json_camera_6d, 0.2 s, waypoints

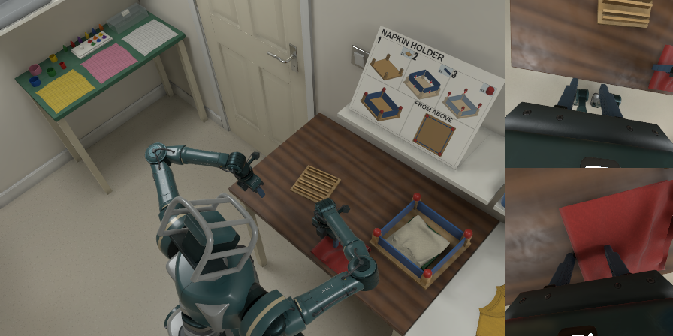R 294 275 1774, 18 64 75, 68 47 -57, 56. L 21 91 1803, 38 53 76, 65 43 -62, 40. Base. Camera 2369, -14 -61 -78
{"right": {"position": [0.294, 0.275, 1.774], "rotation": [0.712, -0.610, 0.347, 0.677, 0.468, -0.567], "gripper": 0.056}, "left": {"position": [0.021, 0.091, 1.803], "rotation": [0.659, -0.730, 0.182, 0.651, 0.431, -0.625], "gripper": 0.040}, "base": [0.000, 0.000, 0.000]}

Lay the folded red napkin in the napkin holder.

{"right": {"position": [0.294, 0.276, 1.776], "rotation": [0.712, -0.610, 0.348, 0.678, 0.469, -0.567], "gripper": 0.052}, "left": {"position": [0.021, 0.091, 1.803], "rotation": [0.659, -0.730, 0.183, 0.651, 0.431, -0.625], "gripper": 0.040}, "base": [0.000, 0.000, 0.000]}
